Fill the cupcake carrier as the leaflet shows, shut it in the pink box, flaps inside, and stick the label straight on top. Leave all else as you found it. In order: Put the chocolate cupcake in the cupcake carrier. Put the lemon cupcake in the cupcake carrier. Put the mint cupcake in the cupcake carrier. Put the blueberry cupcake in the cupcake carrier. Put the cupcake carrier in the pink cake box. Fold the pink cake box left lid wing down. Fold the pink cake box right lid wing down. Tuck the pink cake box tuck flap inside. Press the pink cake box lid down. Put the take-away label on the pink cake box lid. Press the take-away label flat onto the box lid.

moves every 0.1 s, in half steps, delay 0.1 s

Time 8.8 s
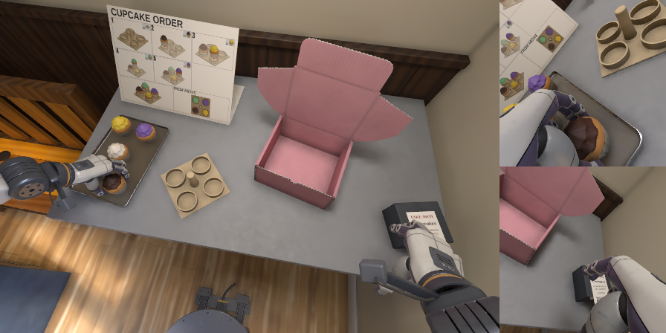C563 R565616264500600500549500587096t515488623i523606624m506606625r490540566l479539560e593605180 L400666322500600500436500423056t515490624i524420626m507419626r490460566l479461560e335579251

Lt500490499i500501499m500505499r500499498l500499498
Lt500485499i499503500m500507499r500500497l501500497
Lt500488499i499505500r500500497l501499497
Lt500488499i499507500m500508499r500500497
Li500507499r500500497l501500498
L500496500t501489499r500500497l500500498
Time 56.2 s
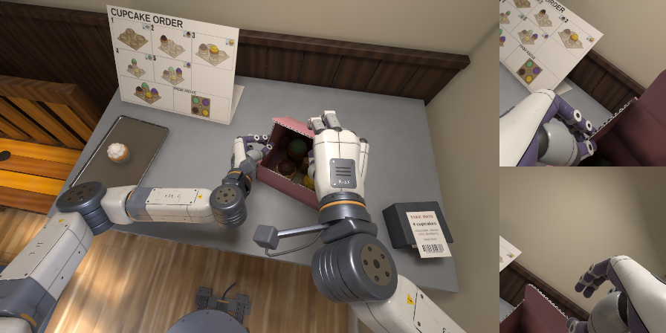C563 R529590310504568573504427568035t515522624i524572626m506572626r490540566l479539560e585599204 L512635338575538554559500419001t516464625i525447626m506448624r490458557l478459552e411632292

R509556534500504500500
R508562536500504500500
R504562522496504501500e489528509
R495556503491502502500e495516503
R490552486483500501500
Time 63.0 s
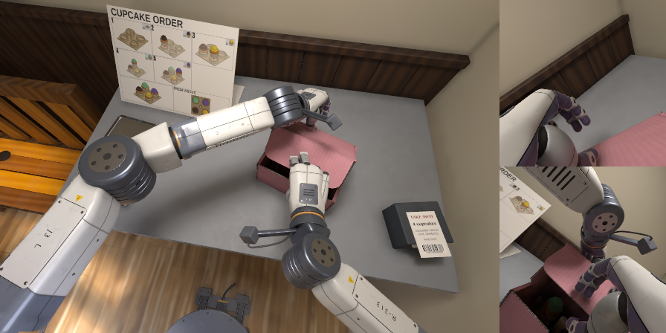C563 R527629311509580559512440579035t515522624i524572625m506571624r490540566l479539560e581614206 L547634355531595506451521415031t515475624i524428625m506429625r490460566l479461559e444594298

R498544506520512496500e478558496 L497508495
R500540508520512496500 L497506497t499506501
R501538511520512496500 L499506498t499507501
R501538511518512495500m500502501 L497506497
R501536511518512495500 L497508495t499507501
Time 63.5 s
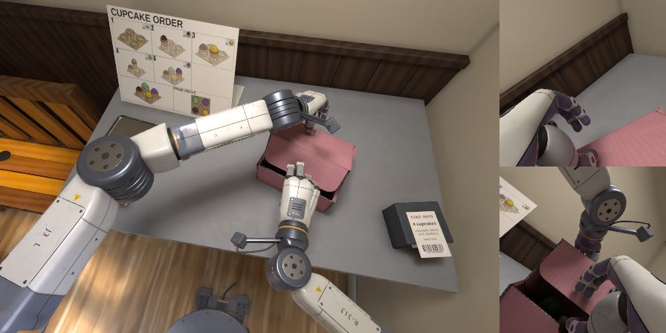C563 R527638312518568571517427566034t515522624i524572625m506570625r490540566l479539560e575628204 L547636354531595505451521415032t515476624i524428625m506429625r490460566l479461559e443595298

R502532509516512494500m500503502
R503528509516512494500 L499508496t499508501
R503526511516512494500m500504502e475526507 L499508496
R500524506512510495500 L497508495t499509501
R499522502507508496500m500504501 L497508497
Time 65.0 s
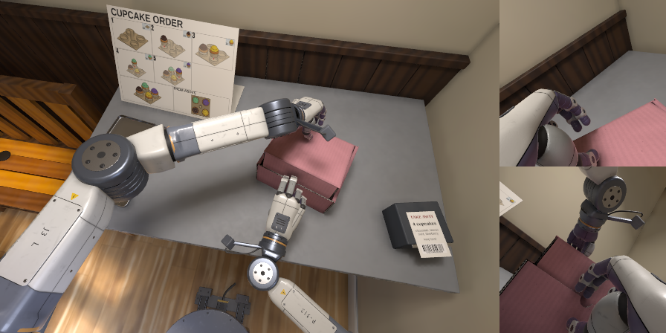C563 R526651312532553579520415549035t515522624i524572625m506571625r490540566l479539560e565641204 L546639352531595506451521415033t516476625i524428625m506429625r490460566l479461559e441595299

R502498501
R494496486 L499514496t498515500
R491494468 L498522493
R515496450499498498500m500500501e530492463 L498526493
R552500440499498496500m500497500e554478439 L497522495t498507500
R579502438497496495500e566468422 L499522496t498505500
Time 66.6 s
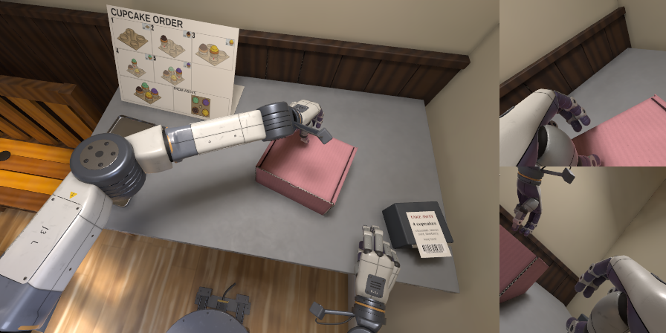C563 R578652277531553579506416554035t515522624i524572625m506572626r490540566l479539560e592615153 L543637353532595505450521416037t514481625i524428625m506429625r490460566l479461559e436594300

R598504452497496495500 L453464553498520487500
R600506453497496495500 L458480548498518487500
R599504455497496495500 L474488532499512489500
R595504456499496496500 L489492515500506494500
R588502458499498496500
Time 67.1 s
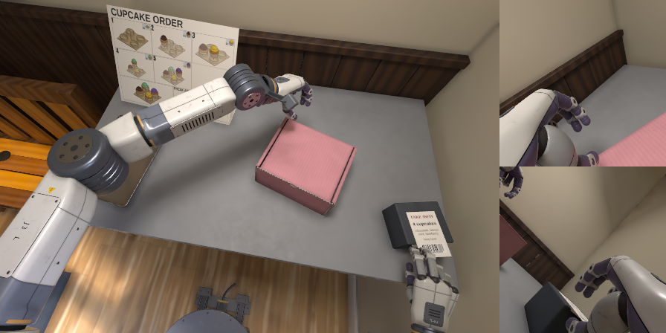C563 R603652265531553579500417555035t515522624i524572625m506572626r490540566l479539560e592607141 L534629363542591498441526424035t515478624i524428625m506429625r490460566l479461559e429596302

R566502468
R546500480499500498500
R521500492
R507500498
hold
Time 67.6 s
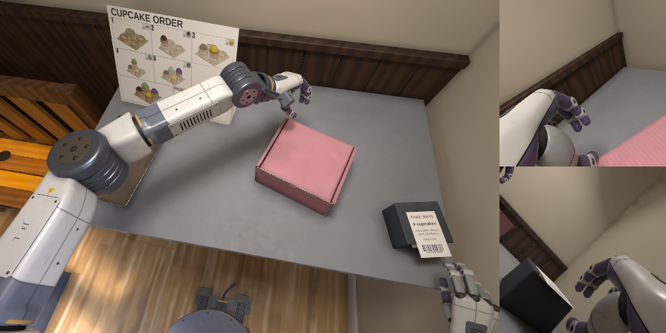C563 R616653259531553579498417556035t515522624i524572625m506572626r490540566l479539560e591605138 L534629364542591498441526424035t515478624i524428625m506429625r490460566l479461559e429596302

hold
R497506516t500504500i500496500m500494499
R496512532
R497514545i500496500m500495500e507518540
R498512549t500503500i500496500m500496500
R497508543500498500500t500503500i500496500m500496500
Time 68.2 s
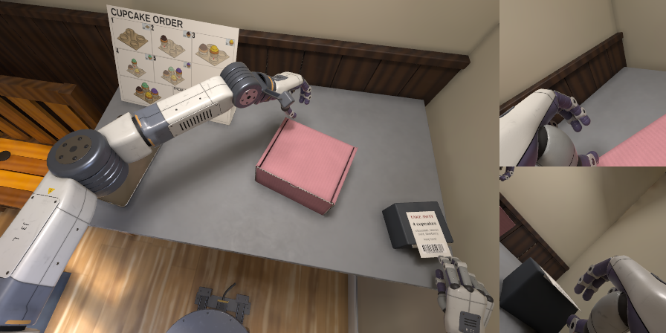C563 R616655266531553579498417556026t515525624i524568625m506566625r490540566l479539560e592609146 L534629364542591498441526424035t515478624i524428625m506429625r490460566l479461559e429596302

R497506530t500503500i500496500m500495500
R499500516t499503500i500496500m500496500
Rt499503500i500496500m500496500
Rt500504500i500496500m500495500
Rt500504500i500496500
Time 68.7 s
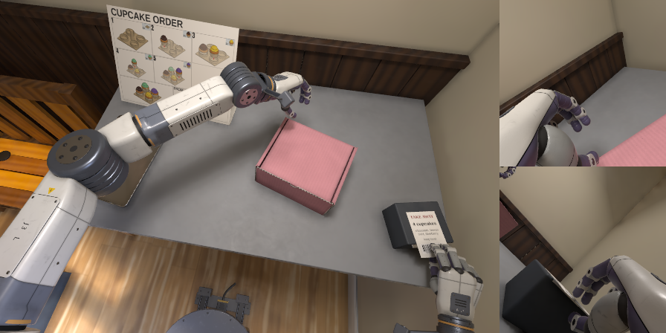C563 R615656271530553579497417556015t515530624i524561625m506559625r490540566l479539560e593611149 L534629364542591498441526424035t515478624i524428625m506429625r490460566l479461559e429596302

Rt500504500i500496500m500495500
Rt500504500i500496500m500495500
Rt500504500i500501500m500495500
Rt500504500i500501500m500501500
Rt500504500m500501499
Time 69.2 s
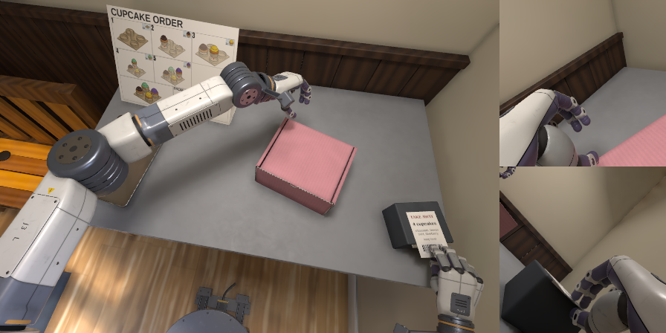C563 R615655271531552579497417556005t515536624i524558625m506554626r490540566l479539560e593611149 L534629364542591498441526424035t515478624i524428625m506429625r490460566l479461559e429596302

R500500500t500505500
R501482498t500500499i500499500m500498499
R501460496t500505498i499496499m500495498r500500499l500500499
R500434494t501512496i498493498m499492497r500500497l500500497
R500418492t502515494i498492497m499492496l501500497
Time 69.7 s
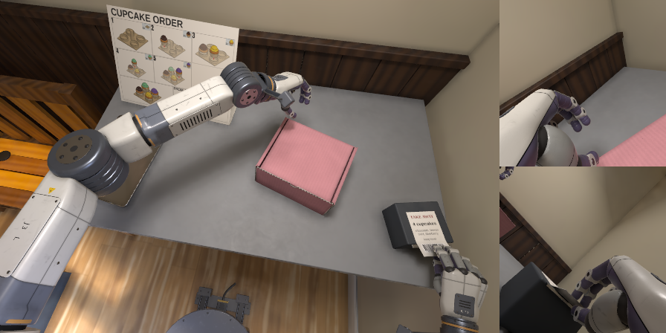C563 R615651271530553579497417556000t515539624i524556625m506553624r490540566l479539559e593608146 L534629364542591498441526424035t515478624i524428625m506429625r490460566l479461559e429596302

R500408487r500500497
R498408487t501510496i500496498m500495498r500500497l501501498
R488410498502502501500t500507498i500497499m500497499l500500498
R475420513502506501500r500500497l500500498
R452446535502510499500r500500497l500500498
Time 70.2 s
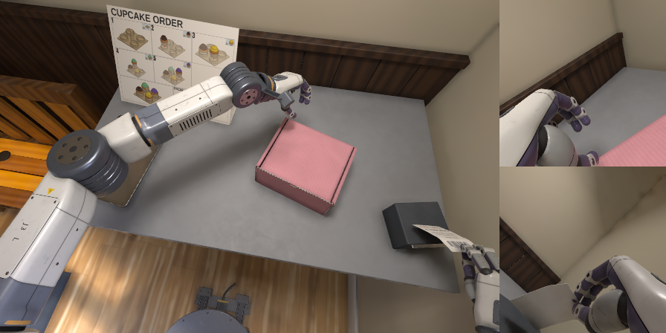C563 R614628269531552579498417555000t516542623i523555624m506552624r491540561l479539555e592600139 L534629363542591498441526424035t515478624i524428625m506429625r490460566l479461559e429596302

R434476553502514499500t500508497m500496498l500501498e511506545
R418498565502518499500t500509497i499496499m500495498r499501498l500501498e514518571
R416504571502520499500t500508497e512524591
R411508571502520499500r500501498l500501499
R411504571502518499500t500509497r500501499l500501499
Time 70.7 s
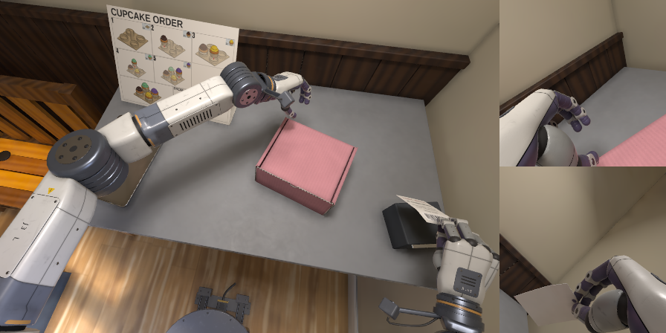C563 R595623284543550575505415553000t516542623i523554625m507551624r490541558l479540552e595605158 L534629364542591498441526424035t515478624i524428625m506429625r490460566l479461559e429596302

R411504571502518499500t500510496i499496498r500501499
R411504571502520499500r500501499l500501499e478536627
R411504571502520499500t500511496i499495498m499494497r500501499
R413502572504518499500t500512495i499494498r500502499
R411504571504518499500t500513495m499493497e439538626
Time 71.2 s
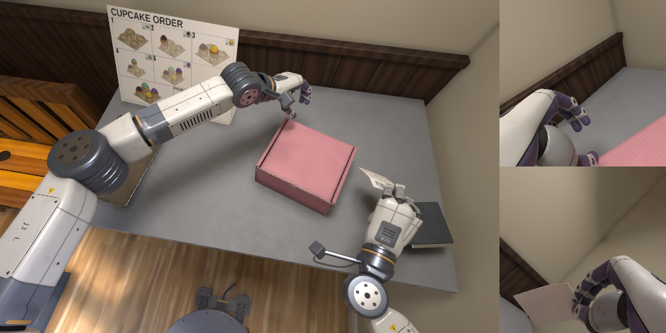C563 R573624302555548568513414550000t516542623i523555624m507551624r490542556l478542551e588615190 L534629364542591498441526424035t515478624i524428625m506429625r490460566l479461559e429596302

R411504571502520499500e429530625
R411502571502520499500e418524619
R411502571504518499500t501514495m499493496e408520610
R415502568504518499500e403514598
R420504564502516499500e400510589
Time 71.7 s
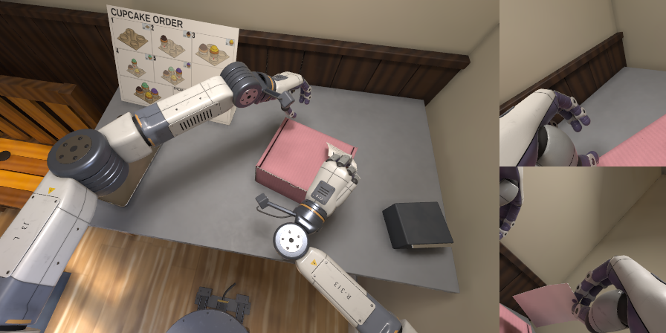C563 R550624320566545559521412544000t516542623i523554625m507551625r490543556l478542551e566621220 L534629364542591498441526424035t515478624i524428625m506429625r490460566l479461559e429596302

R439502550502514499500e418506565
R459500533502510499500e441502543
R478500516
R492500506
hold
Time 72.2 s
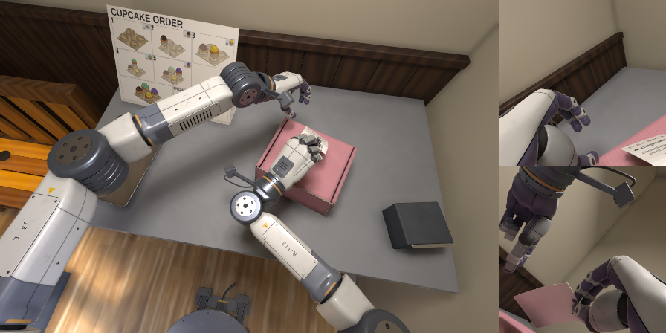C563 R538625330572544554524412540000t516542624i523554625m507551625r490543556l478542551e552622230 L534629364542591498441526424035t515478624i524428625m506429625r490460566l479461559e429596302

hold
R501506498494494492500
R501510498490490484500
R503512497486486477500
R501514496487486475500
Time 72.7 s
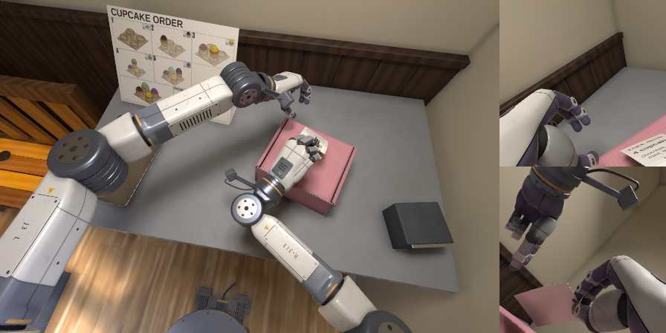C563 R538626330573541555516412545000t516542624i523554625m507551625r490543556l478542551e555622228 L534629364542591498441526424035t515478624i524428625m506429625r490460566l479461559e429596302

R501524496489488482500
R499532496495494490500
R496534493e500508494
R493530489 L501502498
R493526488 L513508485
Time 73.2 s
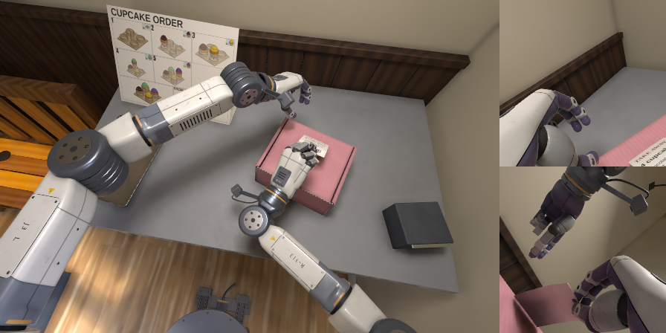C563 R538633328573536558502414551000t516542624i523554625m507551625r490543556l478542551e558623226 L534629364542591498441526424035t515478624i524428625m506429625r490460566l479461559e429596302

R493528488498500501500 L530518469
R495524490495500503500 L551526451500498500500
R497524491494500505500 L562534441
R497524491493500504500 L556540446500498500500
R496522493491500503500 L541542460e528512492
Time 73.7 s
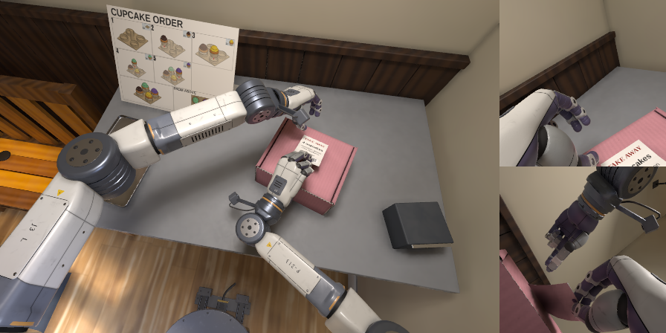C563 R536639325573539556504416554000t516542624i523554625m507551625r490543556l478542551e557626224 L545636353542591498441526423035t515478624i524428625m506429625r490460566l479461559e435599300

R495518494490500505500 L523538478
R497514495492500506500 L511530491
R499508498 L503526497
L502522499
Rt500513495
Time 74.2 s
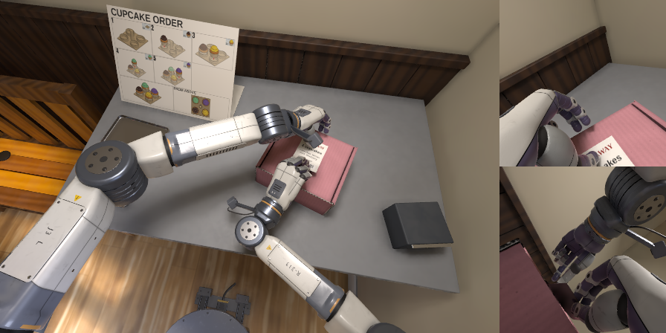C563 R536643324571545554507419559000t516542624i523555625m507551624r490543556l478542551e557628224 L549644349542591499442526423034t515478624i524428625m506429625r490460566l479461559e438601299

L502512501t500501500
hold
hold
Lt500502501
hold
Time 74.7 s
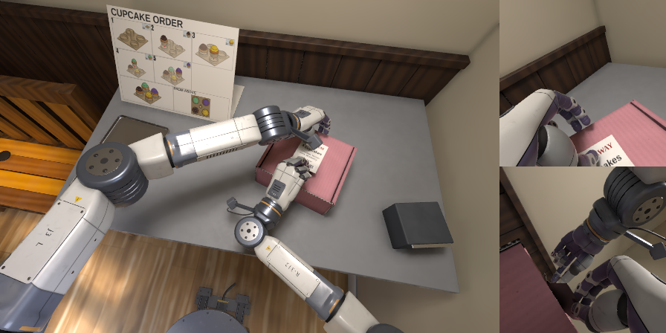C563 R536643324571545554506419559000t516542624i523555625m507551624r490543556l478542551e557628224 L549644349542591499442526423033t515477624i524428625m506429625r490460566l479461559e438602299

Lt500503501
hold
R501502502
hold
Lt500504501
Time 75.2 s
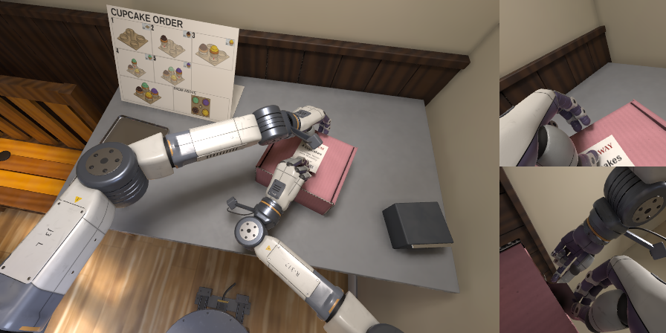C563 R536643324571545554506419559000t516542624i523555625m507551624r490543556l478542551e557628224 L549644349542591499442526423034t515477624i524428625m506429625r490460566l479461559e438601299

Rt499510496i500495498m499495497
Rt500503499i500498499m500498499
Rt500499500i500501500m500501500
Rt500497500i500503500m500503500
Rt500495500i500505500m500505500 Lt500505501
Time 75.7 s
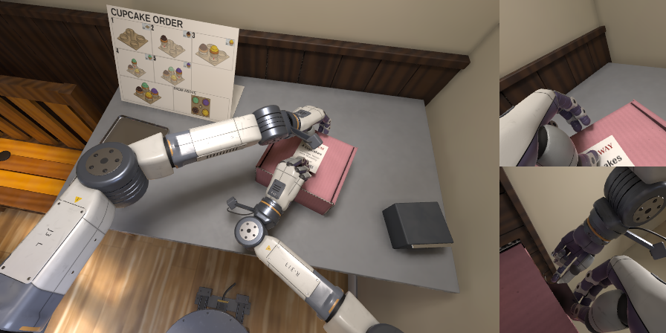C563 R536643324571545554506419559000t516540624i523556625m506552624r490543556l478542551e557628224 L549644349542591499442526423034t515477624i524428625m506429625r490460566l479461559e439601299

R502502501t499491500i500508500m500510500r500498504l500498504
Rt499490501i500504501m500508501l500499503
Rt498491501m500506501r500498507l501498506
Rt497493500r500499504l500500503
R500500494t496495500r500500504l500500503e504494501 Lt499505500
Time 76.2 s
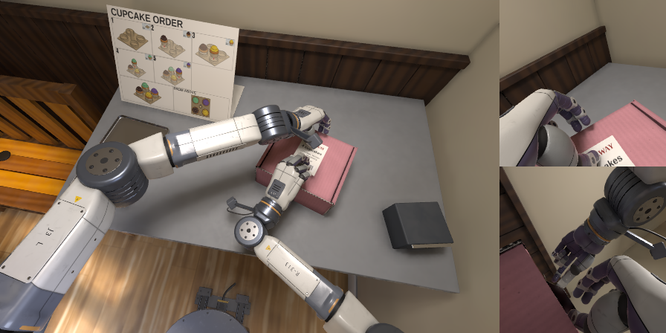C563 R536643324571545554506419559017t517530624i523562626m506562625r490541562l478540556e557628224 L549644349542591498442526423034t516478625i524428625m506429625r490460566l479461559e439601299

R495500488r500500502l500500502
R492500485t496498500r500500502
R491502483t496499500r500500502
R489500482t497500500l500500501
R490500484t501503500 L499514504t496500500
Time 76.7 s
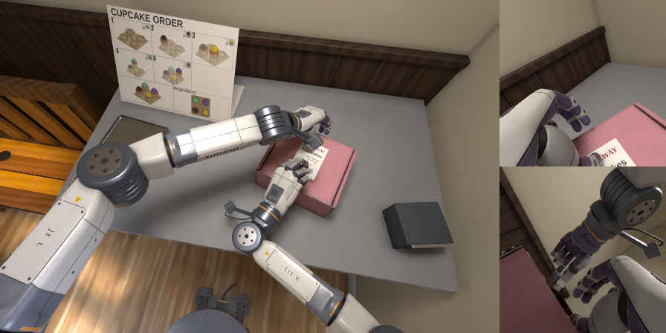C563 R534643320571545554506419559019t513528624i523562626m506562625r490541566l478540558e558628223 L550644348542591498442526423038t517481624i524428625m506429625r490460566l479461559e439601299

R489500480r500499500l501499501 Lt496499500
R488498469t502503500 L499514504t495499500
R494486450e522496484 L495512496t495498500
R507474435 L488510486t494498500
R532462430 L482510476
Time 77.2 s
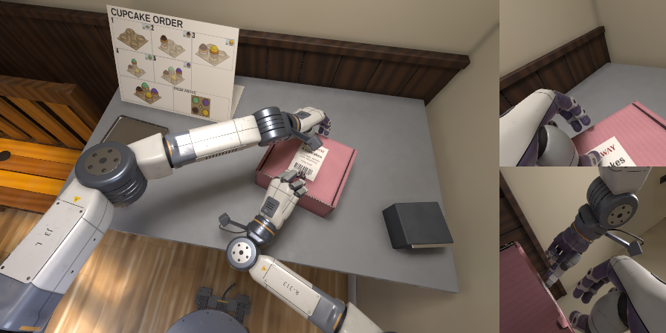C563 R532640309571545554506419559016t515531624i523562626m506562625r490540566l479539559e563628219 L549644347542591498442526423032t516476624i524428625m506429625r490460566l479461559e437602300

R552458432 L478510468
R561454437e565470444 L476508461t497506501
R557460444e558468447 L475508457t498507501
R542470458e542476458 L475510457t499509501
R527482473 L475510459499500502500t499510501
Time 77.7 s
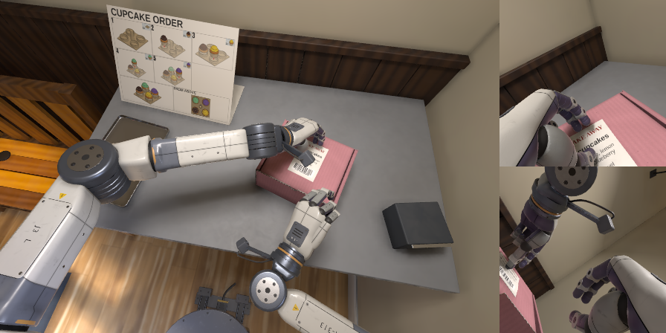C563 R545630294571545554506419559016t515531624i523562626m506562625r490540566l479539559e578622205 L543644337543590499442527423030t513474624i524428625m506429625r490460566l479461559e427603301

R514490490 L477510464t500510501e470502503
L482510469t500510501
L486510477t500509501
R500502500 L488510484t500509501
L493510489
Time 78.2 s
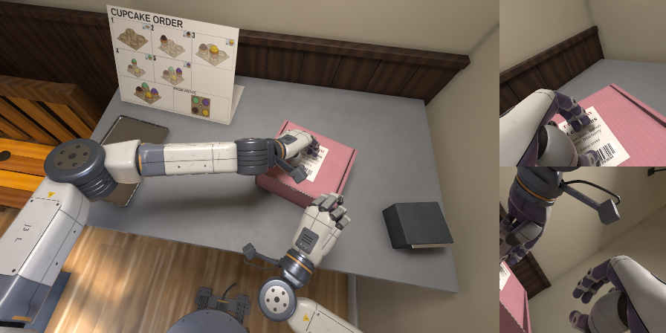C563 R547628292571545554506419559016t515531624i523562626m506562625r490540566l479539559e579621204 L539644330542591499442526423033t515477624i524428625m506429625r490460566l479461559e422604302

Lt500509501
Lt500510501
hold
L501506498
L502496492500498500500
L507486483t499509501
L526486483t499505501
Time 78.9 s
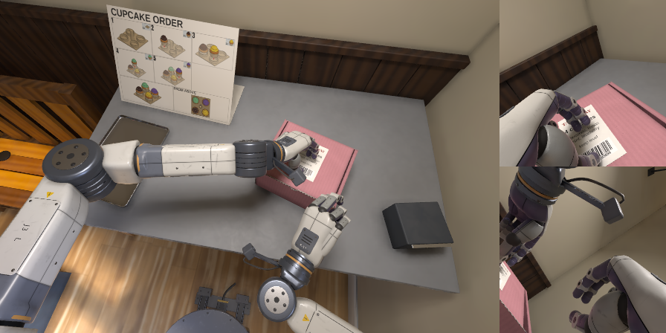C563 R547629292571545554507419559016t515531624i523562626m506562625r490540566l479539559e579621203 L539644328542591499442526422041t515484625i524428625m506429625r490460566l479461559e422604302

L542494486t500495500
L534514491t500492499
L515526498
L502520501t500496499
L499512504
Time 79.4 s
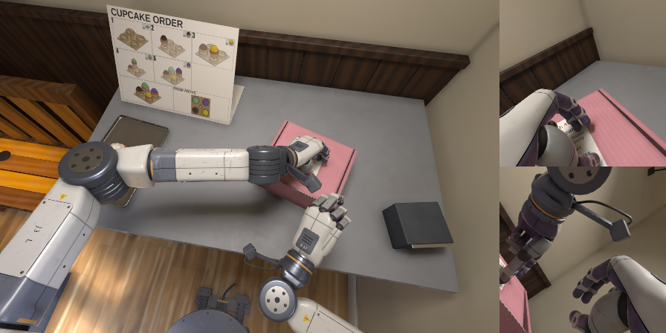C563 R547628292571545554507419559016t515531624i523562626m506562625r490540566l479539559e579621204 L546644325542591499442526423035t515479624i524428625m506429625r490460566l479461559e428605301

L503498509e504490501
L511484520
L525482543
L535488565
L541492577
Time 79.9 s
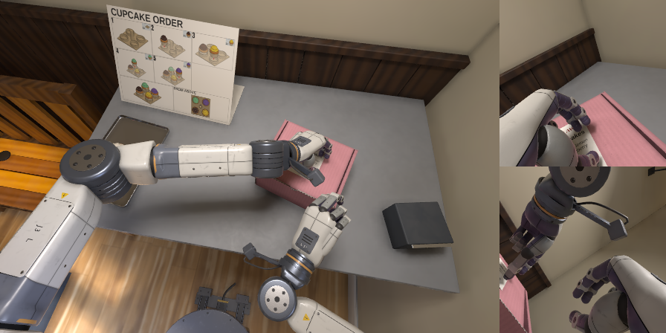C563 R547629292571545554507419559016t515531624i523562626m506562625r490540566l479539559e579621204 L549642332542591499442526422035t515478624i524428625m506429625r490460566l479461559e433602300

L541498573
L529512550
L513524525
L502520509
L497510503
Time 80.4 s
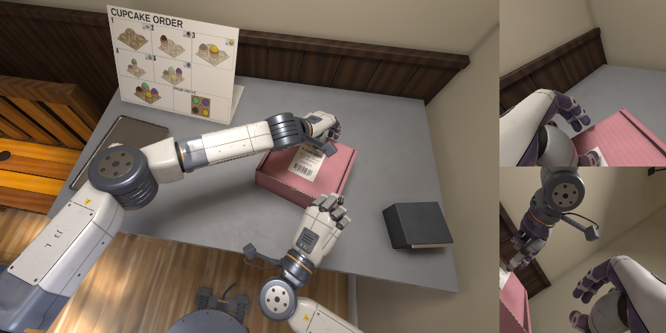C563 R547628292571545554507419559016t515531624i523562626m506562625r490540566l479539559e579621204 L556644344542591499442526423034t516478624i524428625m506429625r490460566l479461559e444602297

L496498505e497492503
L489484509t498502501e487482509
L459482525t498502501
L431492535t500501500
L443510531
